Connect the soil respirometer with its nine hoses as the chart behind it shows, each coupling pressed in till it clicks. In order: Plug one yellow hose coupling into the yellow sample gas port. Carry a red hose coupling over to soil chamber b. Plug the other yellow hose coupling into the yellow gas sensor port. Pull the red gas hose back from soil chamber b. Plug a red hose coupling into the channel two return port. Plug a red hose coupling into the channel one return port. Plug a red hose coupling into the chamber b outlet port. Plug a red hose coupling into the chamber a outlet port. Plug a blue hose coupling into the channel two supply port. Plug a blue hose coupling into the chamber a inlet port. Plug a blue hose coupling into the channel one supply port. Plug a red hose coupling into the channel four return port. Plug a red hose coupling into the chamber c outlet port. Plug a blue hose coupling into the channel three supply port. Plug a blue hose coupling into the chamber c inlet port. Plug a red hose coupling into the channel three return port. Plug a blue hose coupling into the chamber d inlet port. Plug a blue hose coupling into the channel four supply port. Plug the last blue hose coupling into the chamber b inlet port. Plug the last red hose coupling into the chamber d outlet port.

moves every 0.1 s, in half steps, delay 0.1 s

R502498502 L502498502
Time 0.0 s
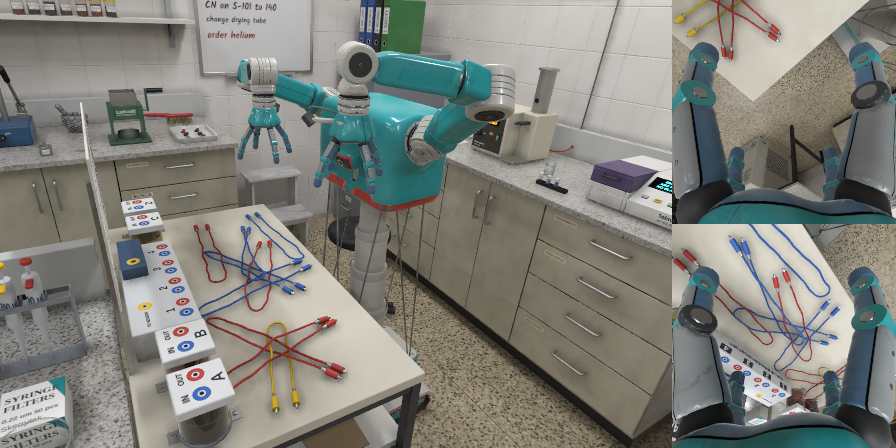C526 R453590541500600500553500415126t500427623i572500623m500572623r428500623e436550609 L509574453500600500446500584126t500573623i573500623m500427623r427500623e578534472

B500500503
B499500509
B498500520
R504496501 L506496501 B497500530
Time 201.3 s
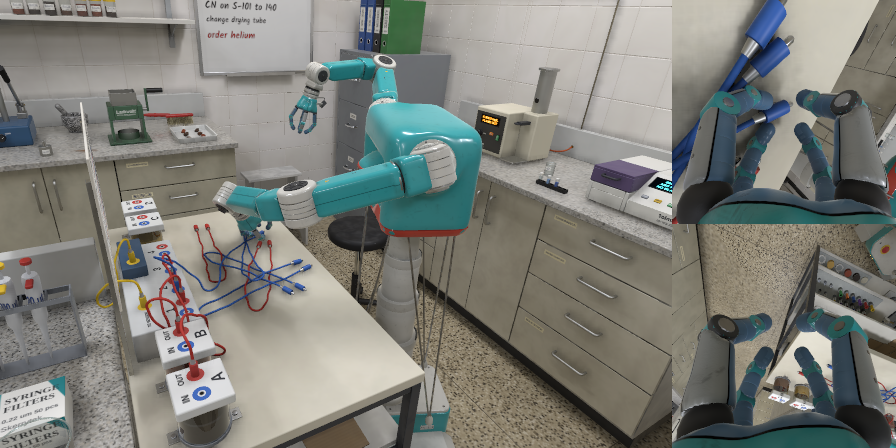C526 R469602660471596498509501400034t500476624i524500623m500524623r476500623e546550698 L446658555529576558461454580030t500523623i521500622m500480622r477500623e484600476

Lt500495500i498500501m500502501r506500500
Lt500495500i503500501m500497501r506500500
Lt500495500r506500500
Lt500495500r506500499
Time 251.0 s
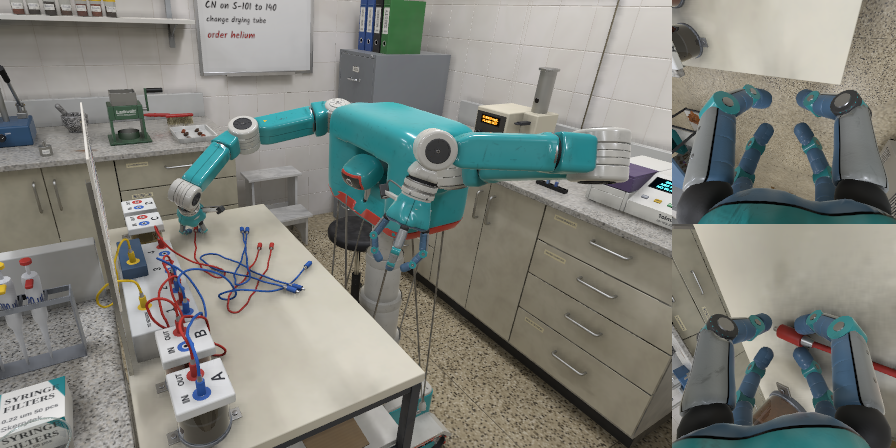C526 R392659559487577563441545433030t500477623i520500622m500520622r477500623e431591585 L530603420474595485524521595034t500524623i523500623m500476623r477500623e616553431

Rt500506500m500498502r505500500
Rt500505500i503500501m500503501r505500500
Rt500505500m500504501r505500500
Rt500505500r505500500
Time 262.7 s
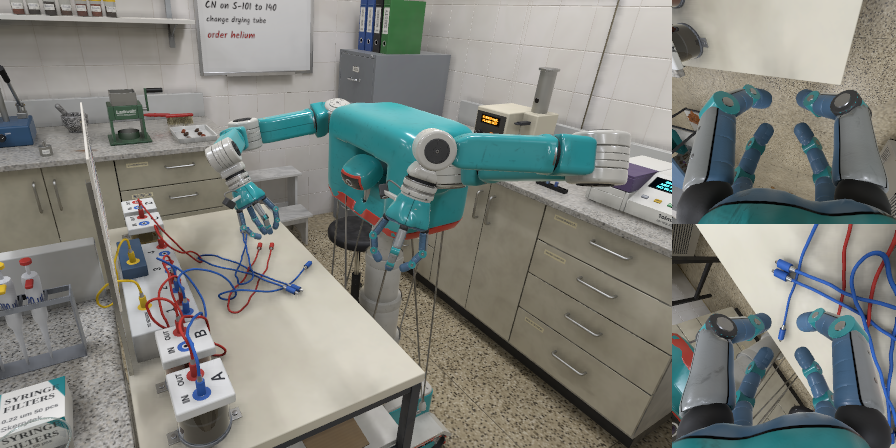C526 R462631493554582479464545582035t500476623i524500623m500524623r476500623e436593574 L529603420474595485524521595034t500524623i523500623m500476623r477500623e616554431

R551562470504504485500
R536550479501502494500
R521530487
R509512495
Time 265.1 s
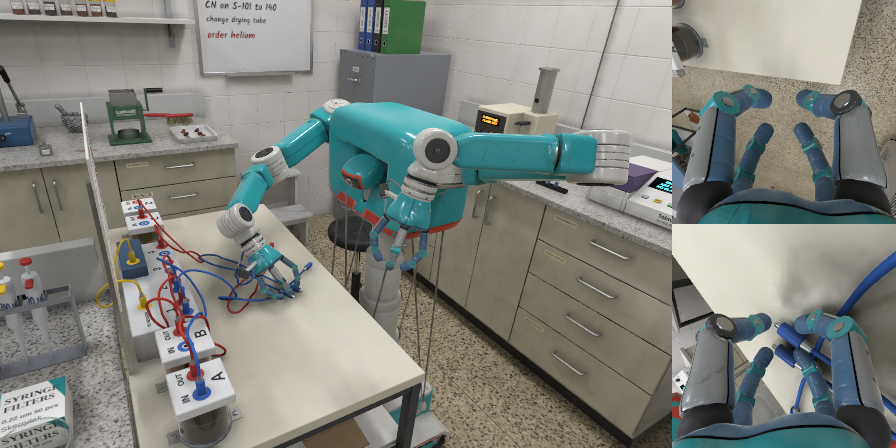C526 R474659474560577478474545586032t500477623i521500622m500522623r477500623e455605556 L529603421474595485524521595034t500524623i523500623m500476623r477500623e616554431

Rt500505500i497500501m500496501r505500500
Rt500505500i496500501m500496501r505500500
Rt500505500i496500500m500496500r505500500
R502504498t500505500i501500500m500501500r505500500
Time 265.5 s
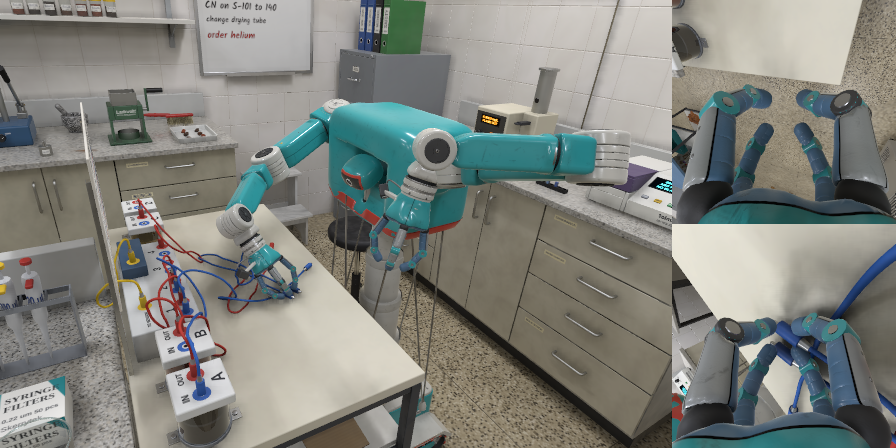C526 R474659474560577478474545586021t500483623i517500624m500518624r483500623e455605556 L529603421474595485524521595034t500524623i523500623m500476623r477500623e616554431

Rt500505500i501500500m500501500r505500500
Rt500505500m500501500r505500500
Rt500505500i501500500r505500500
Rt500505500r506500500
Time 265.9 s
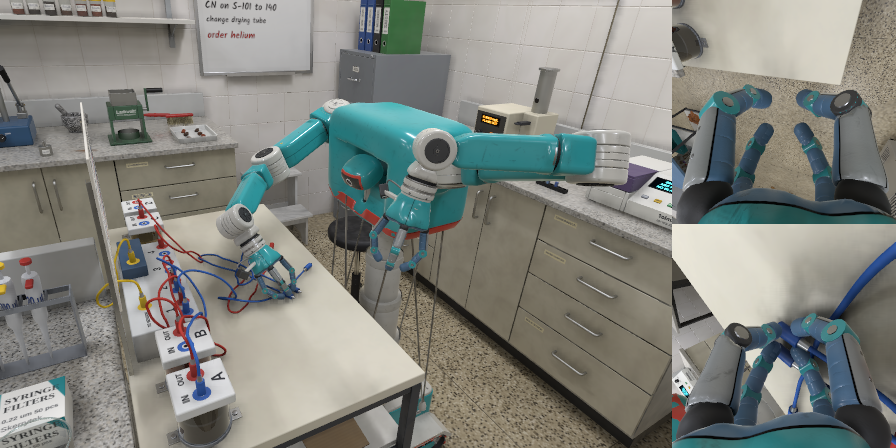C526 R474659474560577478474545586015t500489623i518500623m500518623r488500623e455605555 L529603421474595485524521595034t500524623i523500623m500476623r477500623e616554431

Rt500505500r506500500
Rt500501499r506500499
Rt500500499r506500499
Rr508500501
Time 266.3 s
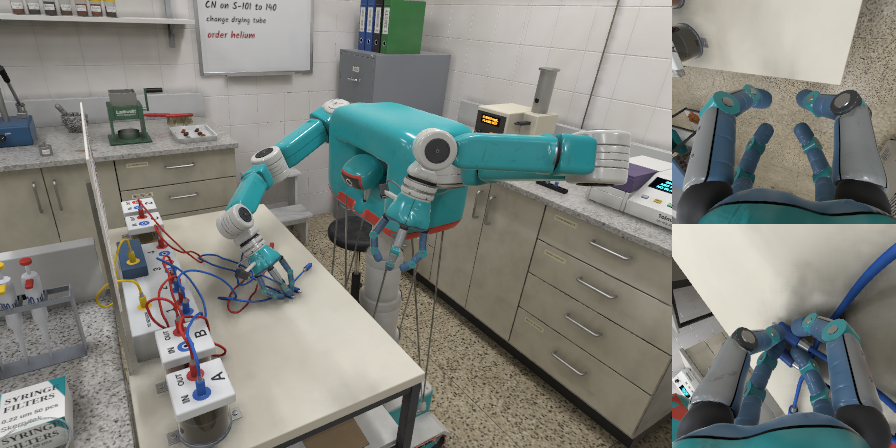C526 R474659474560577478474545586014t500491623i518500623m500519623r493500624e455605555 L529603421474595485524521595034t500524623i523500623m500476623r477500623e616554431

hold
Rt500508496i489500495m500489495r515500493
Rt500514492i480500490m500480490r521500482
Rt500509495i487500494m500488494r514500487
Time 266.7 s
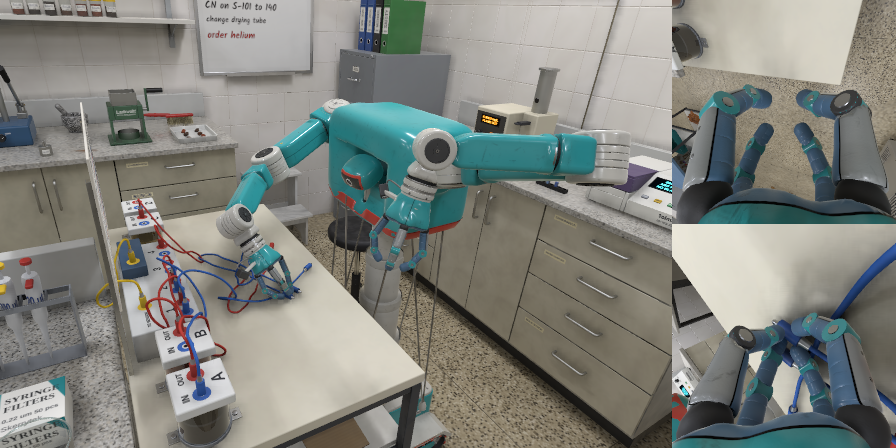C526 R474659474560577478474545586008t500493622i517500623m500514621r495500626e455605555 L529603421474595485524521595034t500524623i523500623m500476623r477500623e616554431

Rt500505497i492500496m500495498r509500492
Rt500505498i492500497
Rr509500495
hold
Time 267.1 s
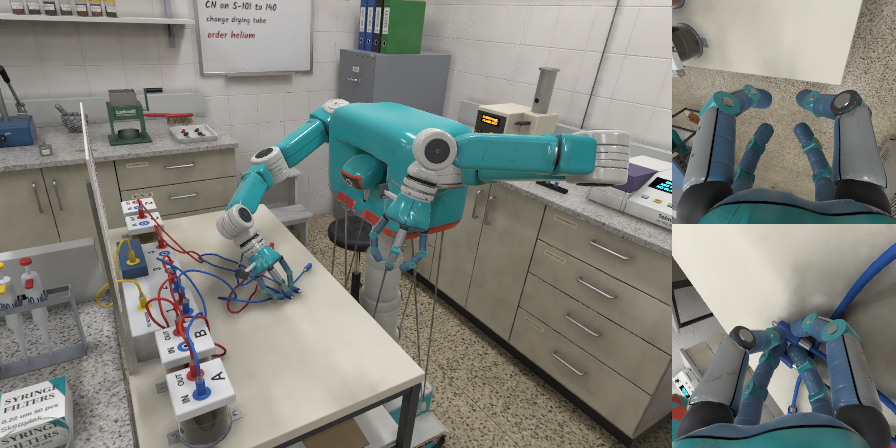C526 R474659474560577477475545585008t500493622i517500623m500514621r495500623e455605556 L529603420474595485524521595034t500524623i523500623m500476623r477500623e616554431

R502502502500500500500
hold
hold
R502490502
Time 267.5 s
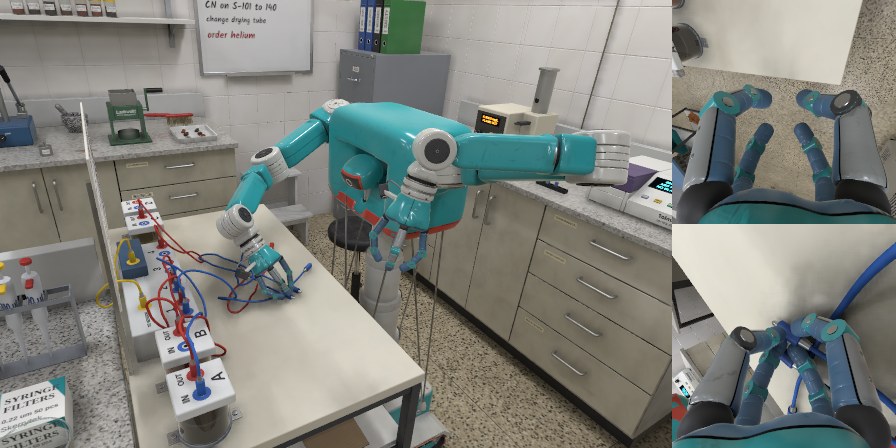C526 R474659474560576477475546585008t500493623i517500623m500514621r495500624e455606556 L529603420474595485524521595034t500524623i523500623m500476623r477500623e616554431

R502478502
R500470500t500506497i490500496m500494498r510500494
R500470500i489500495m500493497r512500493
R502478500t500508496i487500494m500491496r513500492
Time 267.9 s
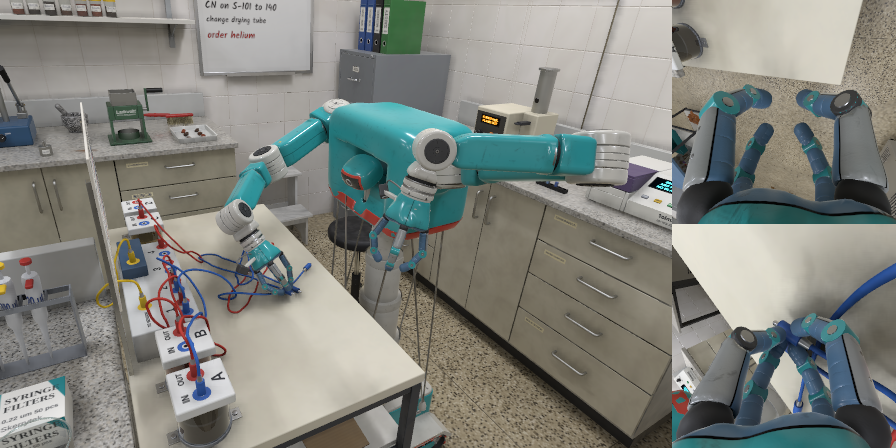C526 R474655474560577477475545585008t500493623i517500623m500514622r495500624e453604556 L529603420474595485524521595034t500524623i523500623m500476623r477500623e616554431

Rt500508495i486500493m500490495r514500491
Rt500509495i485500493m500489495r515500490
R500498502t500510494i484500492m500488494r517500489
Rt500511494i483500491m500487493r518500488
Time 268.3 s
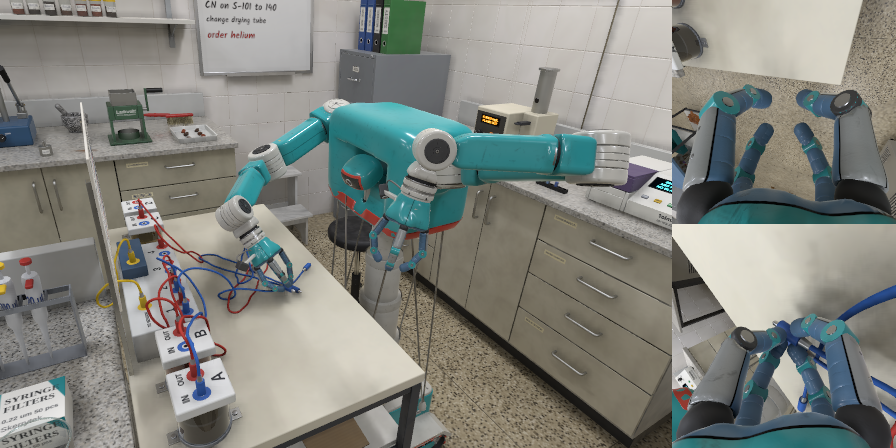C526 R474654474560577477475545585006t500494622i517500623m500513621r496500623e453603557 L529603420474595485524521595034t500524623i523500623m500476623r477500623e616554431

Rt500511493i482500490m500486492r519500487
Rt500512493i480500489m500485491r520500486
Rt500513492m500484491r521500485
Ri478500488m500483490r522500484
R504504501t500514491i477500487m500482489r523500483
R506512503t500515490i476500486m500481488r524500482
R506512503t500516489i475500485m500480487r525500480e500502502
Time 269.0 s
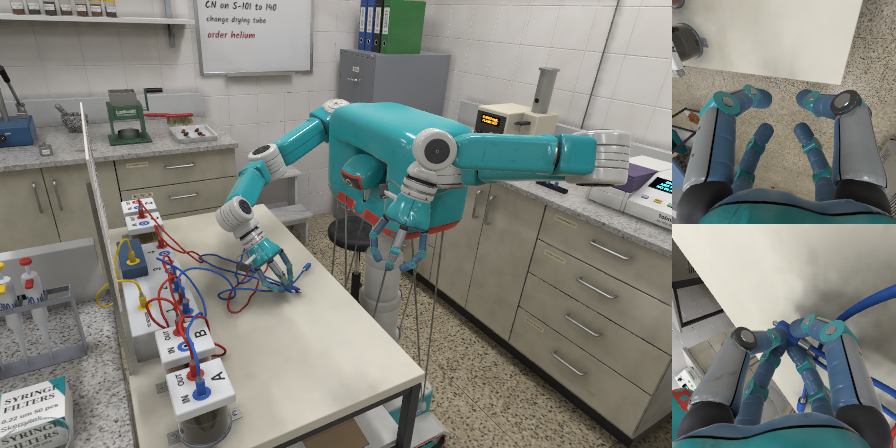C526 R474655474560577477475545585006t500494622i516500623m500513621r497500623e453604557 L529603420474595485524521595034t500524623i523500623m500476623r477500623e616554431

R506510503t500517489i474500484m500479486r525500479
R504512501t500517488i473500483m500478485r526500478
R502514502m500477485
R500508500t500510493i480500488m500484490r517500486
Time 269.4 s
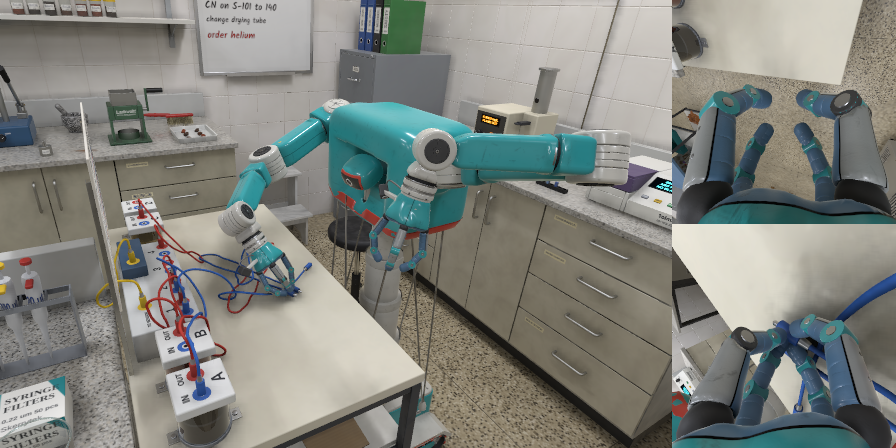C526 R475658474560577477475545585006t500494622i516500623m500513621r497500623e454605557 L529603420474595485524521595034t500524623i523500623m500476623r477500623e616554431

Rt500494499i495500497m500499498r496500497
Rt500484501i506500500m500509501r481500500
R502498502t500484501i508500500m500511502r480500501
Rt500488502i508500501m500511502
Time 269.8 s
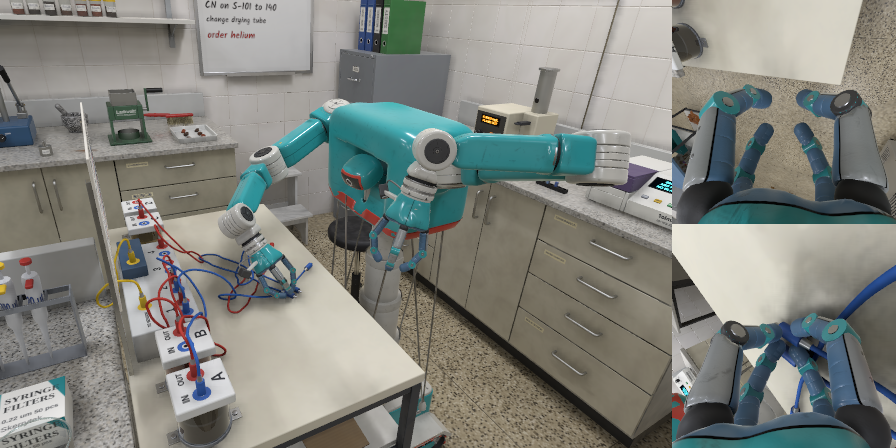C526 R475659474560577477475545585024t500481622i520500622m500519622r485500622e454605557 L529603420474595485524521595034t500524623i523500623m500476623r477500623e616554431

Rm500509502
Ri502500501
Rm500507501
Rm500506501
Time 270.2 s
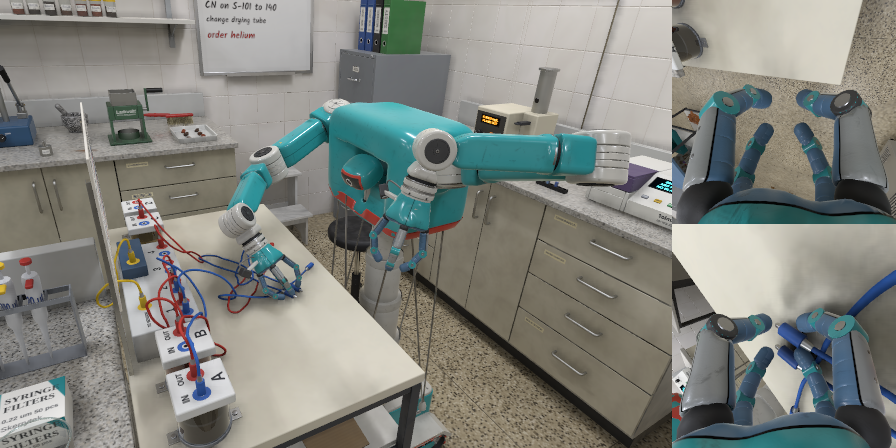C526 R475659474560577477475545585034t500476623i524500623m500524623r476500623e454605557 L529603420474595485524521595034t500524623i523500623m500476623r477500623e616554431

R500498502
R500490502m500505502
R498480502
R496470502m500502501
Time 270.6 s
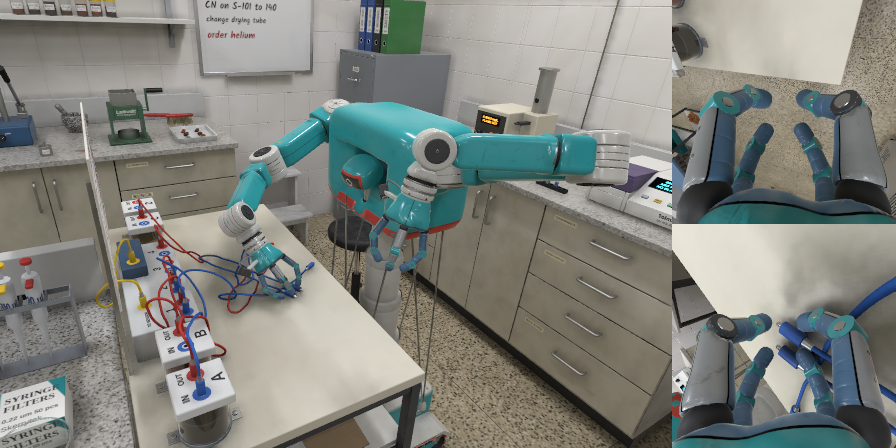C526 R475657474560577477475545586038t500476623i524500624m500528624r476500623e453604557 L529603420474595485524521595034t500524623i523500623m500476623r477500623e616554431

R496462502m500497500
R492458503m500496499
R491458505m500496499
R491464505
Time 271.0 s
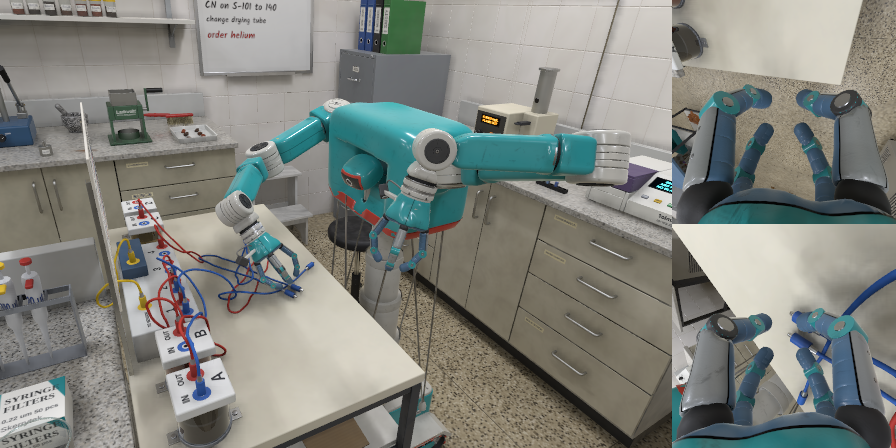C526 R473649475560577477475545585036t500476623i524500624m500525624r476500623e450601558 L529603420474595485524521595034t500524623i523500623m500476623r477500623e616554431

R492472503
R496484502
hold
hold
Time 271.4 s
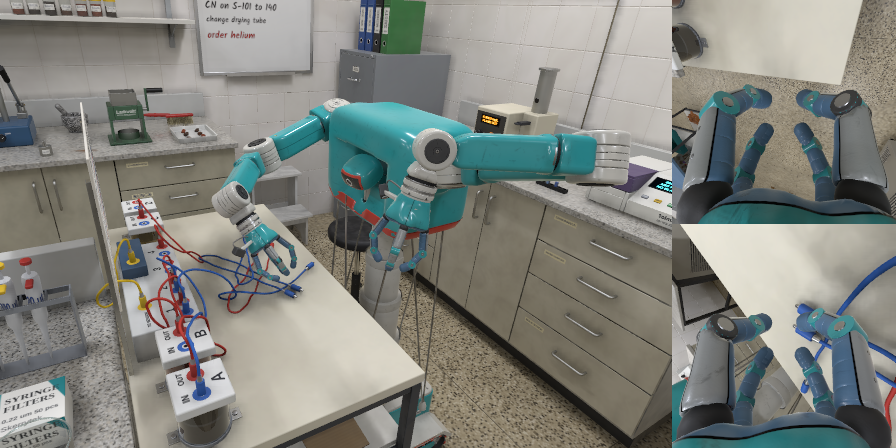C526 R472645476560577477475545585035t500476623i524500624m500524623r476500623e449599559 L529603420474595485524521595034t500524623i523500623m500476623r477500623e616554431

hold
R499494510
R498490520
R497488525
R499488522
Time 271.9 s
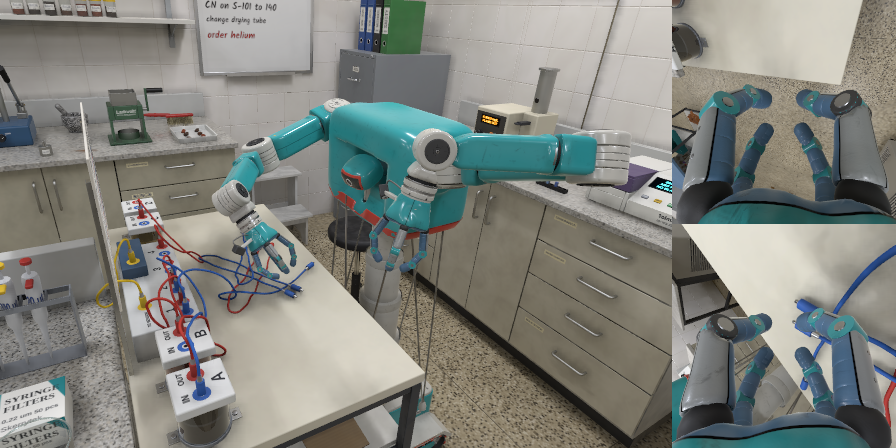C526 R472645478560577477475545585035t500476623i524500624m500524623r476500623e446599563 L529603420474595485524521595034t500524623i523500623m500476623r477500623e616554431

R500492514
hold
hold
R502496500
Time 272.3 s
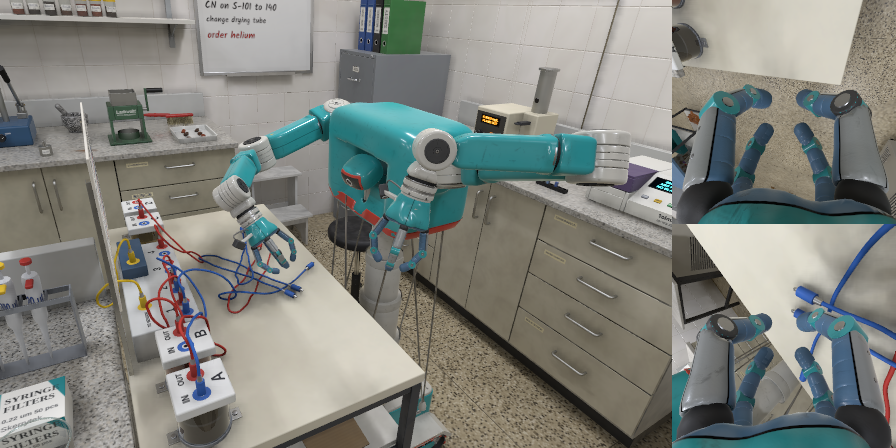C526 R471644481560577477475545585035t500476623i524500624m500524623r476500623e444600564 L529603420474595485524521595034t500524623i523500623m500476623r477500623e616554431

hold
hold
R503506496
R507516491498502500500
R512530482498504500500
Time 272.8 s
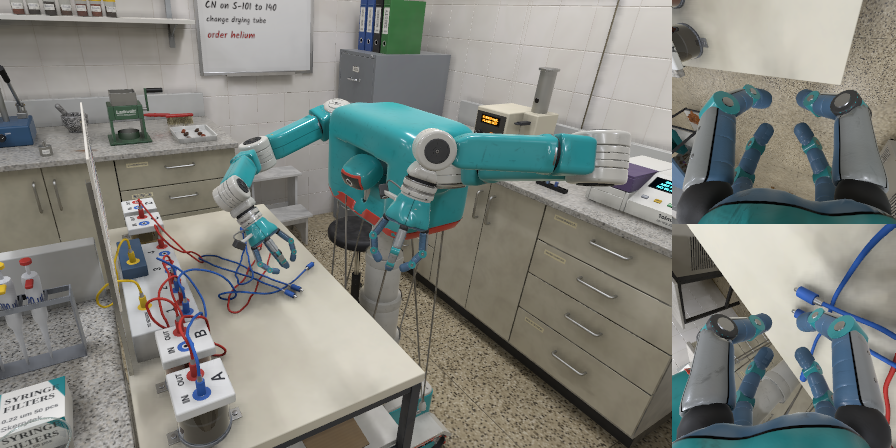C526 R472644480560576477475545585035t500476623i524500624m500524623r476500623e445600564 L529603420474595485524521595034t500524623i523500623m500476623r477500623e616554431

R515538476500506500500
R515540476
R514536480
R510528487
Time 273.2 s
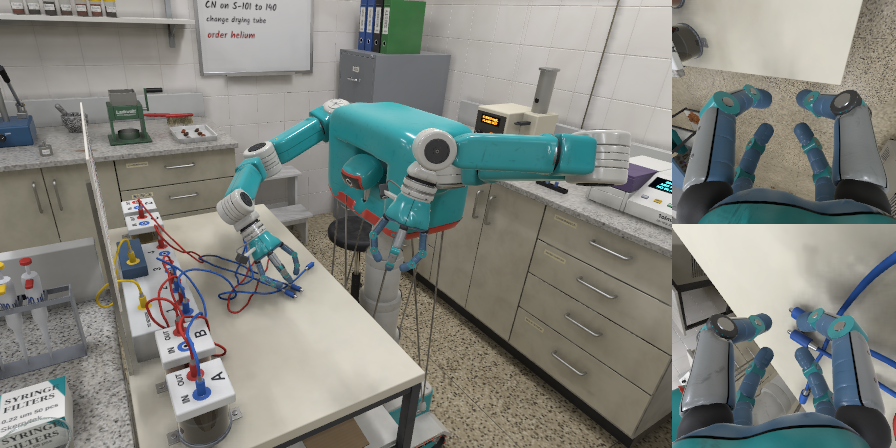C526 R474653475560576475477546586035t500476623i524500624m500524623r476500623e451604559 L529603420474595485524521595034t500524623i523500623m500476623r477500623e616554431

R505518493
R502514498
R500512500
R500510500
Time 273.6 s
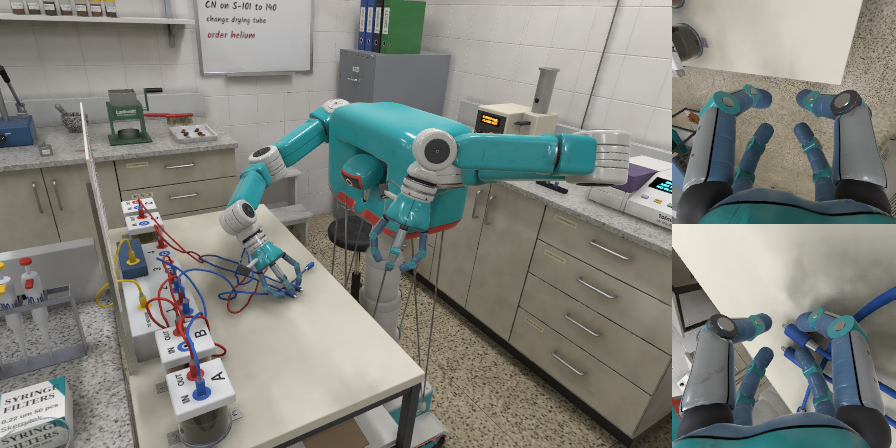C526 R475657473560576475477546586035t500476623i524500624m500524623r476500623e454606557 L529603420474595485524521595034t500524623i523500623m500476623r477500623e616554431

R500510498
R500508498
R500508498
R500508498t500505500i495500500m500496500r504500500
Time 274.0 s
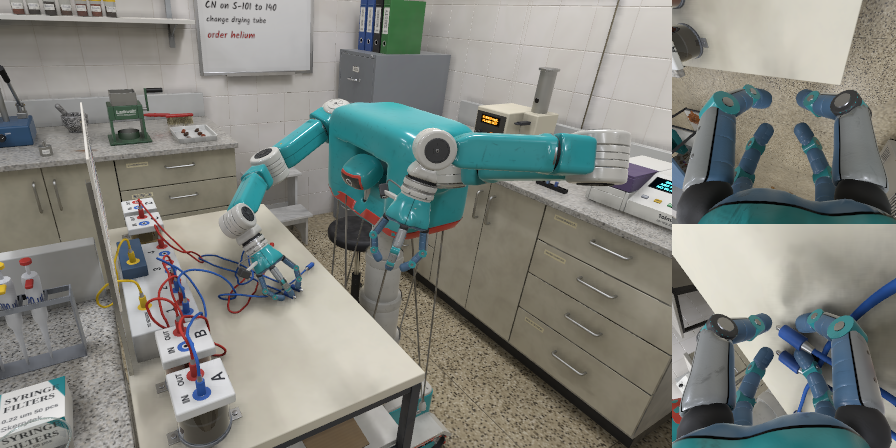C526 R475659473560576475477546586033t500476623i523500623m500523623r476500623e455606556 L529602421474595485524521595034t500524623i523500623m500476623r477500623e616554431

hold
Rt500505500m500496501
R502506498498502500500t500505500i496500501m500497501r504500501
Rt500505500i496500501m500499501r504500501
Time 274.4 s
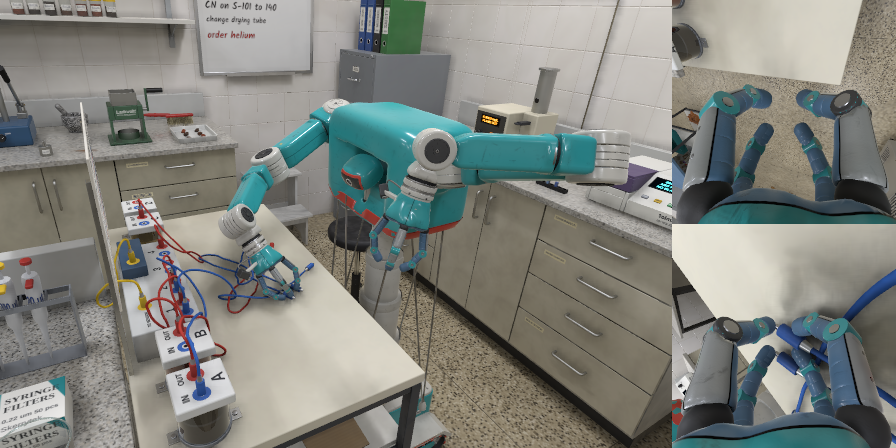C526 R475659473559577475477545586024t500482623i518500623m500519623r480500623e455606556 L529603421474595485524521595034t500524623i523500623m500476623r477500623e616554431

R502504500t500505500i501500500m500502500r505500500
Rt500505500r506500499
Rt500505500r506500499
Rt500505500r506500500
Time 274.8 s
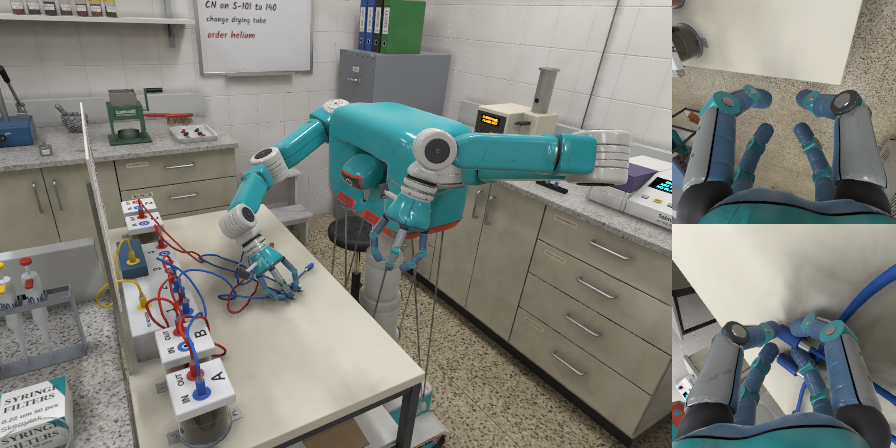C526 R475659473559577475478546586017t500488623i517500623m500518622r485500623e454606557 L529603420474595485524521595034t500524623i523500623m500476623r477500623e616554431

Rt500505500m500502501r505500500
Rt500505500r505500500
Rt500500499r506500500
Rr505500500
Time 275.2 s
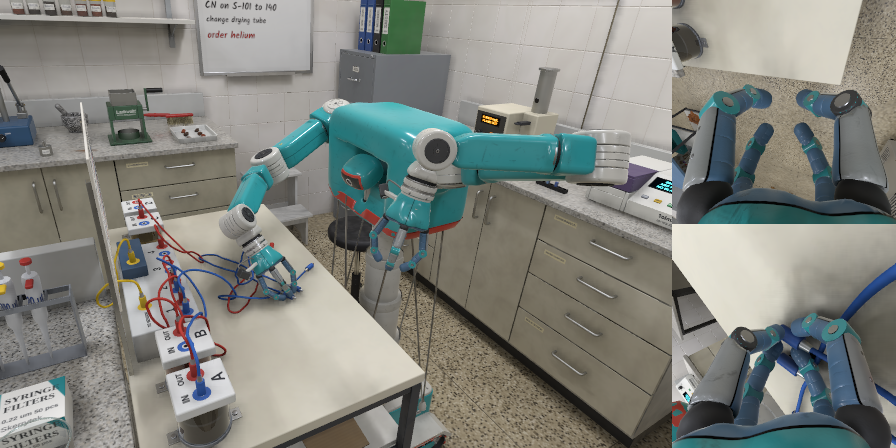C526 R475659473559577475478546586013t500492624i518500623m500518622r491500623e455606556 L529603421474595485524521595034t500524623i523500623m500476623r477500623e616554431

Rr506500500
Rt500508496i491500496m500492497r511500493
Rt500523485i471500481m500472482r530500474
Rt500523484i470500479m500471480r531500472
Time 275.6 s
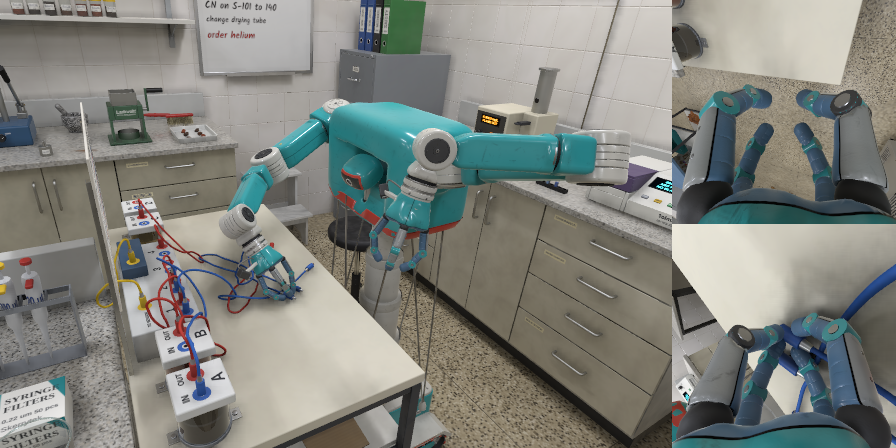C526 R475659473559577475478546586011t500493622i517500622m500517622r494500624e455606557 L529603421474595485524521595034t500524623i523500623m500476623r477500623e616554431

Ri471500480m500474482
Ri471500479m500474482r530500473
Rt500521485i470500479m500473481r531500472
Rt500521484i469500478m500473480r532500471
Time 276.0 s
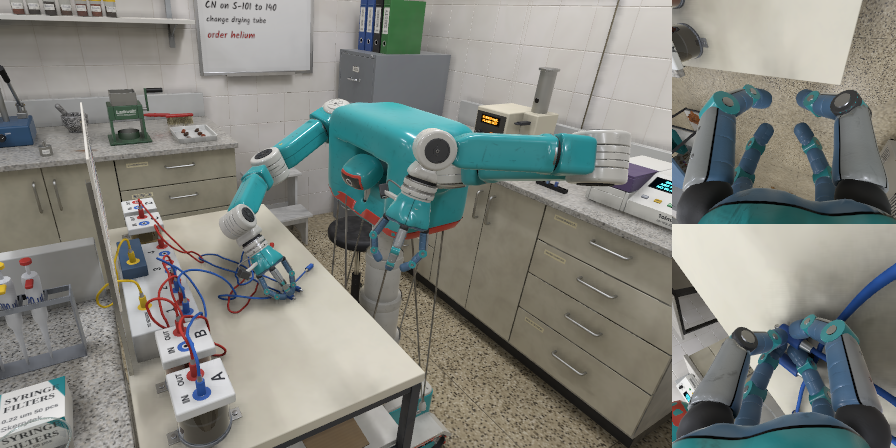C526 R475659473559576474478546586005t500495621i515500621m500514620r495500623e454606557 L529603421474595485524521595034t500524623i523500623m500476623r477500623e616554431

Rt500522483i469500476m500472479r532500469
Rt500523482i468500475m500471478r533500468
R500498500t500523481i467500474m500470476r534500466
R500488502t500524480i466500473m500469475e492490499
R500466502500498502500i466500472r535500464e484476504
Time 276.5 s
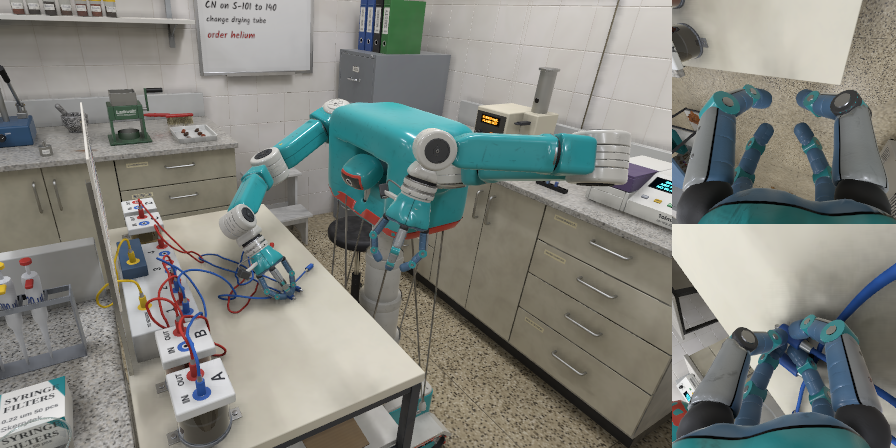C526 R475659473559576474478546586005t500496621i515500621m500514620r495500622e454606557 L529603420474595485524521595034t500524623i523500623m500476623r477500623e616554431

R500438502499498504500t500523481i467500473r534500465
R500424502495494511500t500522482
R498422502488490520500
R494428503483482528500
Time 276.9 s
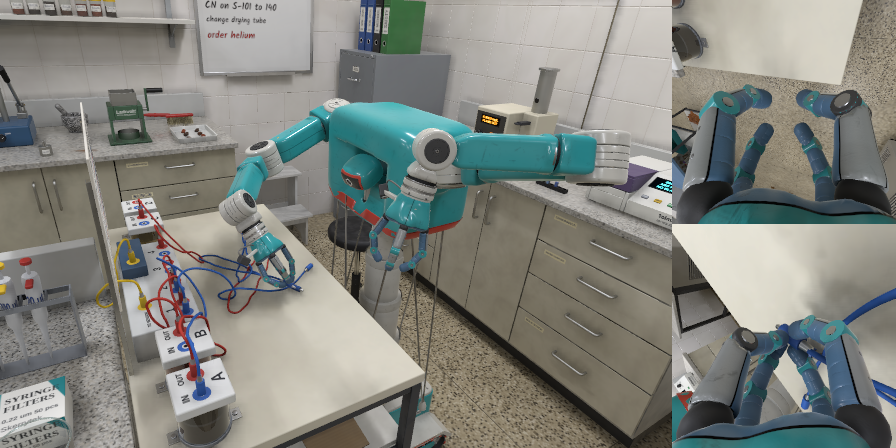C526 R475647473555579474472547584004t500496620i515500621m500514620r495500622e448597559 L529603420474595485524521595034t500524623i523500623m500476623r477500623e616554431

R488434503479476539500
R480442504477472545500
R472450505478470547500
R463460507482470549500
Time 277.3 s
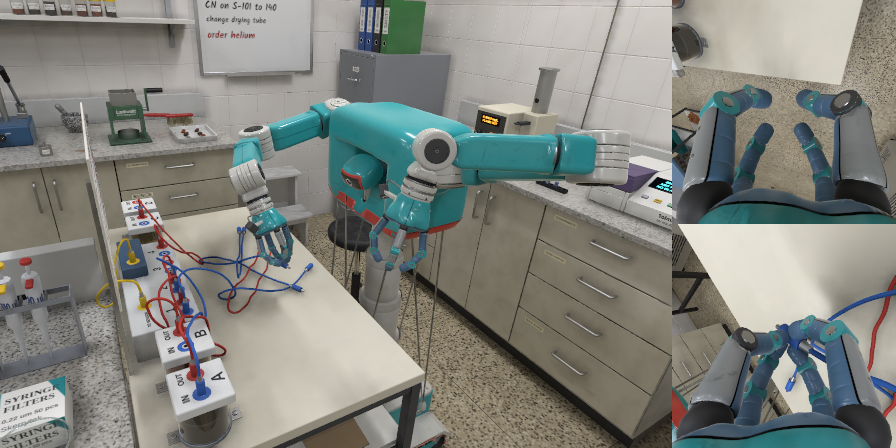C526 R471634473535588470444546569004t500496620i515500621m500514621r495500622e443586561 L529603420474595485524521595034t500524623i523500623m500476623r477500623e616554431

R455468508484468550500e485448512
R443474509486468550500e486452514
R425480509488468550500
R411482511492468551500
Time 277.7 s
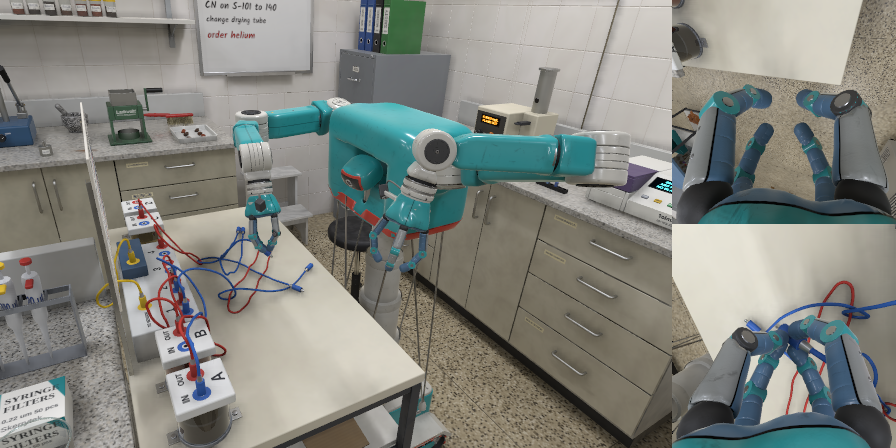C526 R459628475509593465416526548004t500496620i515500621m500514621r495500622e440576565 L529603420474595485524521595034t500524623i523500623m500476623r477500623e616554431

R399484512494468553500
R397484513496468553500
R399486514500468552500
R403490512502470552500e490476519
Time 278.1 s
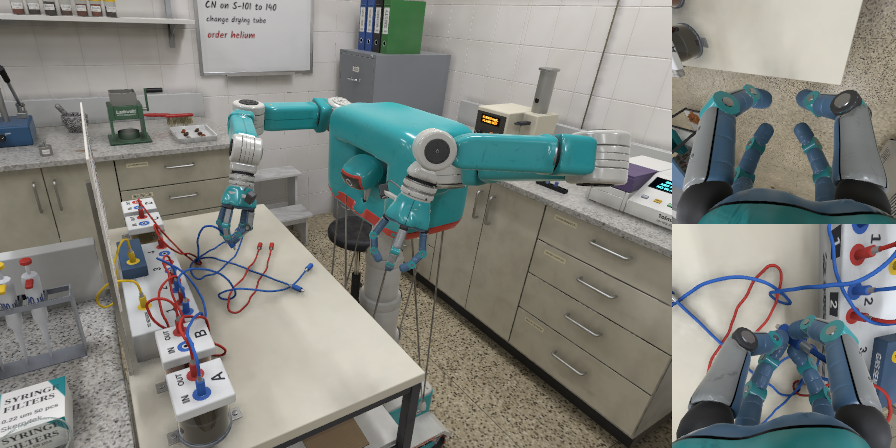C526 R437625478482590461404492526004t500496620i515500621m500514621r495500622e437571570 L529603420474595485524521595034t500524623i523500623m500476623r477500623e616554431

R412496507504472552500
R422502502506476546500
R431512496505480538500
R438522491503488526500
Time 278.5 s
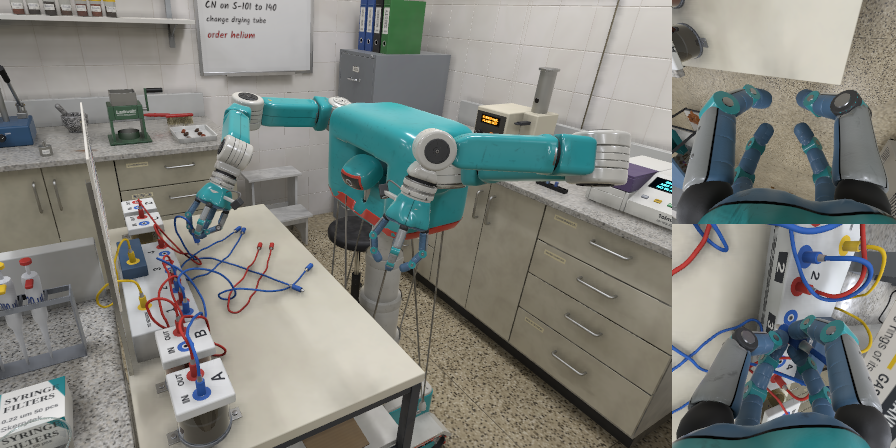C526 R417625479459582459410458506004t500496620i515500621m500514621r495500622e436570572 L529603420474595485524521595034t500524623i523500623m500476623r477500623e616554431

R450532486502494514500
R464534484
R476526487
R489516493
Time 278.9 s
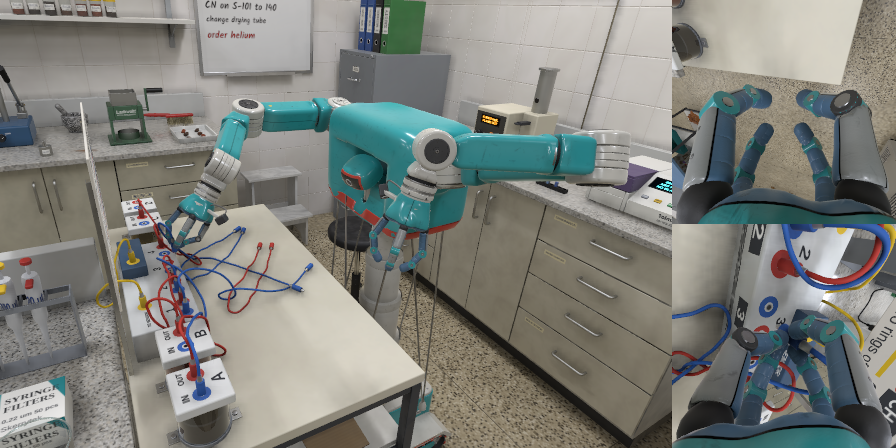C526 R407632477454578459414449501004t500496620i515500621m500514621r495500622e437576569 L529603420474595485524521595034t500524623i523500623m500476623r477500623e616554431

R496504499
hold
hold
R504506500499500504500
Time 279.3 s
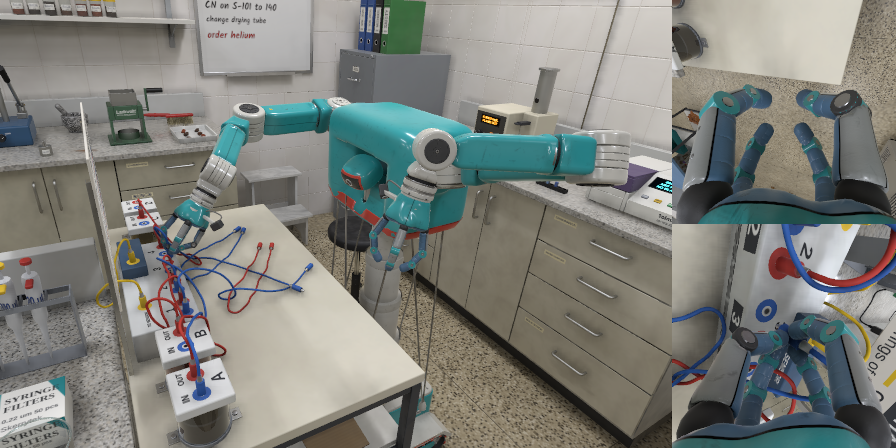C526 R406633476454578459414449501004t500496620i515500621m500514621r495500622e438577568 L529603420474595485524521595034t500524623i523500623m500476623r477500623e616554431

R508514497495498509500
R510520497493498511500e500508500
R506520499493498511500e500508498
R506516497495498507500
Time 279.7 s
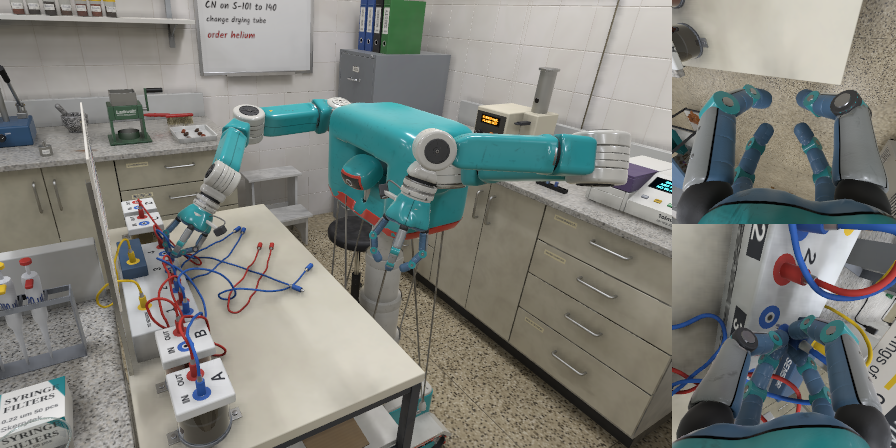C526 R407637475449574456417444502004t500496620i515500621m500514621r495500622e438578568 L529603420474595485524521595034t500524623i523500623m500476623r477500623e616553431

R502512500
R494508501
R490508501
R494508501500500498500
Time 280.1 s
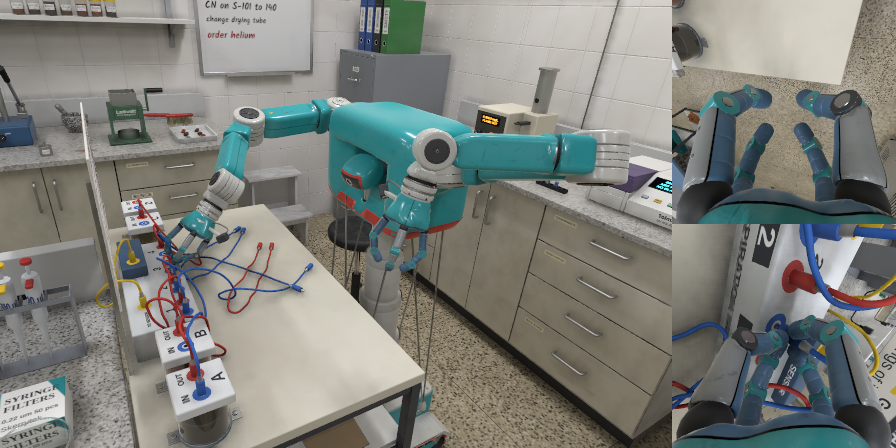C526 R406640475448572454418443503004t500496620i515500621m500514621r495500622e438580568 L529603420474595485524521595034t500524623i523500623m500476623r477500623e616553431

R500508500500500496500
R500516500501500494500t500525478i463500467m500466469r537500459
R500524500501500492500t500527474i461500462m500463464r539500452
R500532500501500492500t500529470i459500456m500460458r541500446
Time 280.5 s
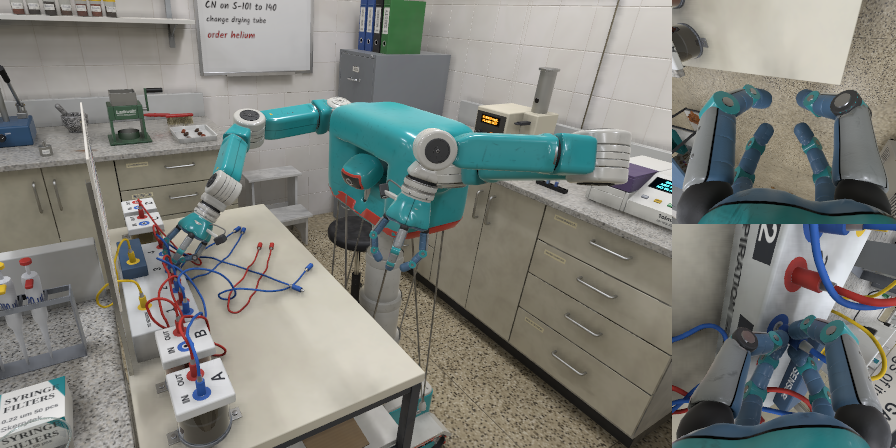C526 R406641475450573454417445503004t500497620i515500621m500514620r495500622e438582568 L530602421474595485524521595034t500524623i523500623m500476623r477500623e616553431

R500538500503500494500t500529471
R500536500
R502528500
R502518500502500500500
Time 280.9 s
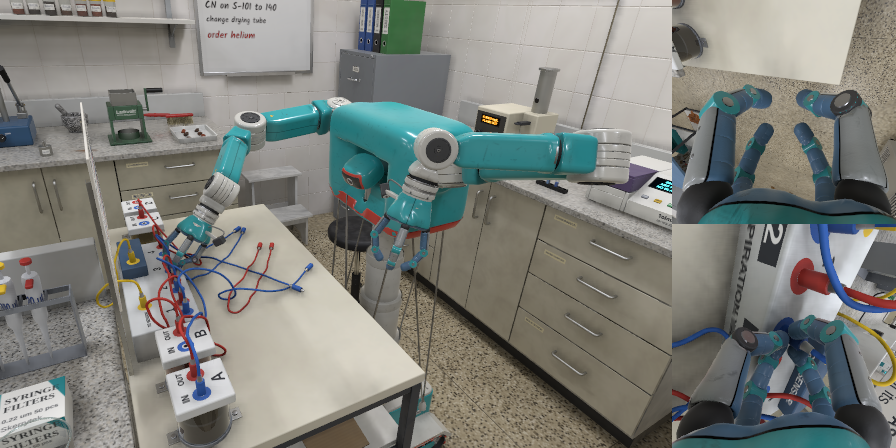C526 R406643475451574454416446503004t500497620i515500621m500514620r495500622e438583568 L530602421474595485524521595034t500524623i523500623m500476623r477500623e616553431

R504508500502500504500
R504504500503500506500
R504500500501500506500
hold
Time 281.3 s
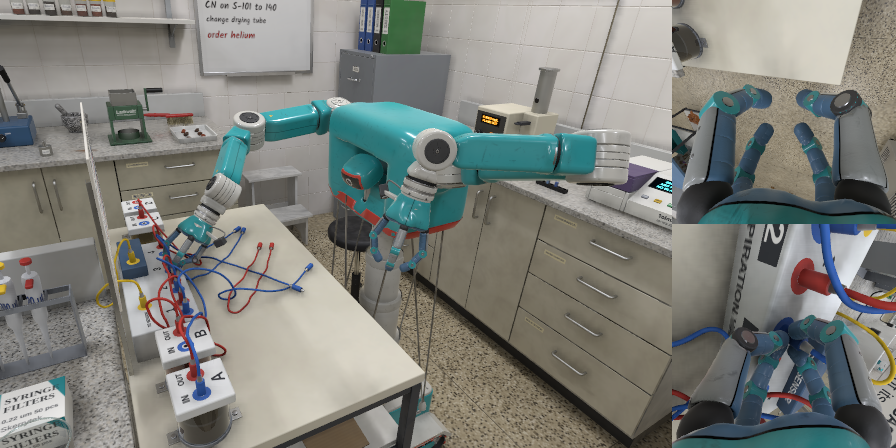C526 R406643475449573454417444503004t500497620i515500621m500514621r495500622e438583568 L529603420474595485524521595034t500524623i523500623m500476623r477500623e616553431

hold
R502496500
R502492500t500524479i465500469m500466471r536500462e500492500
Rt500509494i485500492m500486492r515500490e500492500
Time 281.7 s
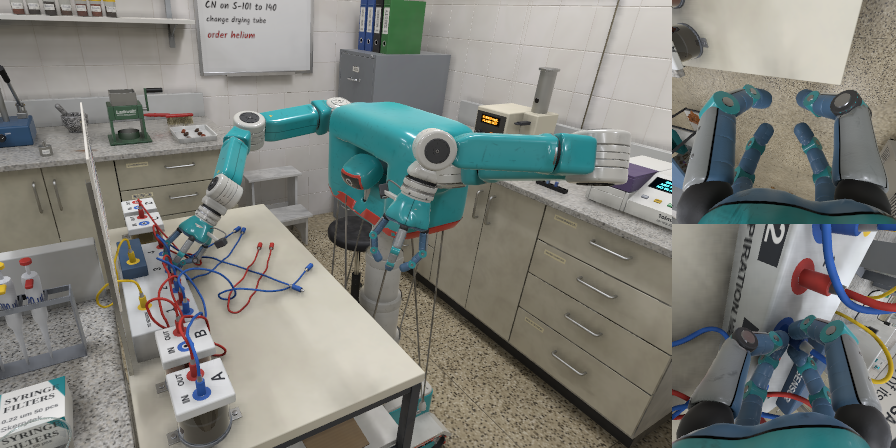C526 R406643475448572454418443503004t500497620i515500621m500514621r495500622e438582568 L529603420474595485524521595034t500524623i523500623m500476623r477500623e616554431

R502492500t500499500i501500500m500501500r499500500
Rt500498500i502500500m500502500r498500500
Rt500497500i503500500m500503500r498500500
R502494500t500497500i503500500m500503500r498500499
